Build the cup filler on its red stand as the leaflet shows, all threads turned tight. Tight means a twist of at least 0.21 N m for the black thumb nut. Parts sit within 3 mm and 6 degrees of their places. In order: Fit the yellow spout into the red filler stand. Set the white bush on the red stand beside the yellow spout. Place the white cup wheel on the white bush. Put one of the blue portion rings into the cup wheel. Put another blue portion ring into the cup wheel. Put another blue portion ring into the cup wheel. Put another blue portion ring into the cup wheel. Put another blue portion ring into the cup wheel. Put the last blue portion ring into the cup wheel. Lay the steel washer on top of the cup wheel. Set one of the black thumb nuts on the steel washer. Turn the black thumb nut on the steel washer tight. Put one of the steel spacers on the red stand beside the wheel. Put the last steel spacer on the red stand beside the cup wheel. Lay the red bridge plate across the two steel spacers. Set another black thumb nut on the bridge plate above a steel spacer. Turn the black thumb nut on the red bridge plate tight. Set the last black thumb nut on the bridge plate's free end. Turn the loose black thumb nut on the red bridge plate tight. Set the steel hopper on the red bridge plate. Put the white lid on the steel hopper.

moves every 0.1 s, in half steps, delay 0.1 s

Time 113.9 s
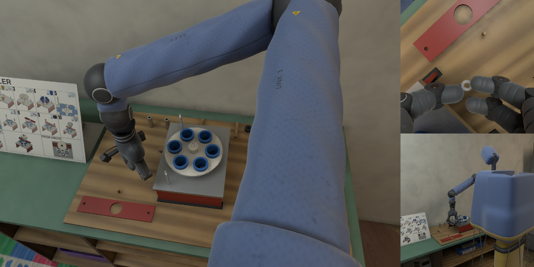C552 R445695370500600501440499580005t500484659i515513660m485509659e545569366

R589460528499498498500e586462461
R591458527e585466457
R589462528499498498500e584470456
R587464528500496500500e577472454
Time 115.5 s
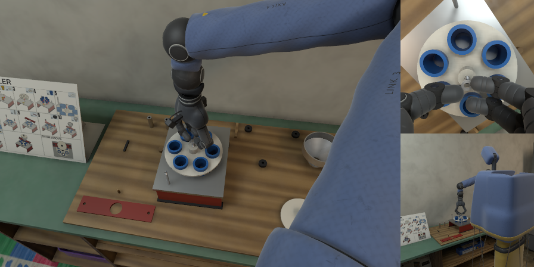C552 R488680383500600501437500578005t500484659i515513660m485509659e582556346

R497508497500498500500
R497504497
hold
hold
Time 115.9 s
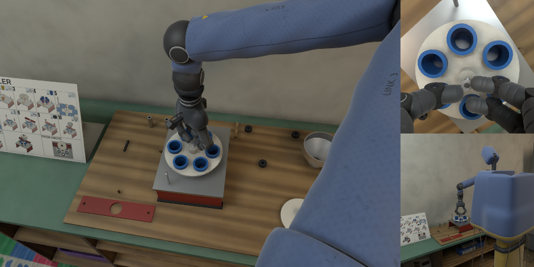C552 R488681383500600501436500577005t500484659i515513660m485509659e582557346

R497504499
R497506499
R497506497
R497504497
hold
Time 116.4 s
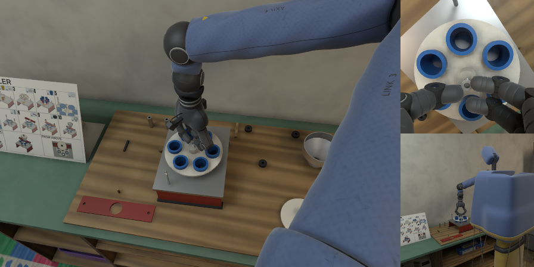C552 R488682384500600501437500577005t500484659i515513660m485509659e582558346

R497504499
hold
hold
hold
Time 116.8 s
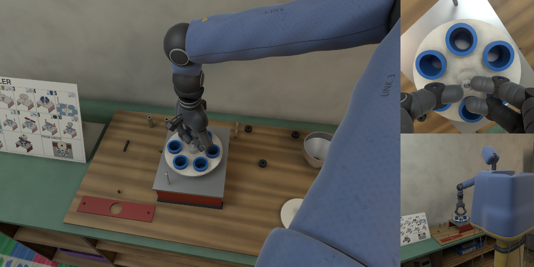C552 R488683384500600501437500577005t500484659i515513660m485509659e582558347

R497504499
R497510499
R499514496
R499512498
